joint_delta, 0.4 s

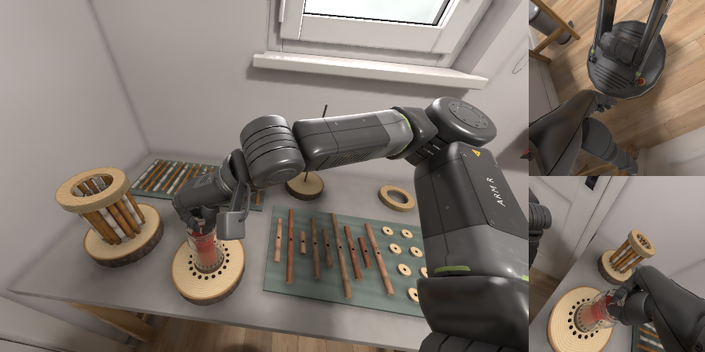R joints 120 44 -93 130 84 -55 39, 390 -29 950, 4 6 -100, 58 81 7, 0, tips 15 38 125, 16 56 126, 6 44 71, -10 41 63, -21 40 57. L joints 12 62 -43 138 51 -85 -54, 220 262 639, 16 45 -88, 38 79 48, 96, tips 15 12 123, 21 -106 124, 4 -106 125, -13 -107 122, -28 -104 102. Torso joints 179. Base. Head -24 32. Camera 159 -36 1269, 67 -35 -65, -40 -91 7

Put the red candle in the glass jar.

R504501505497510496495501t500499500i500501500m500500500r500500500l500500500 B500500500
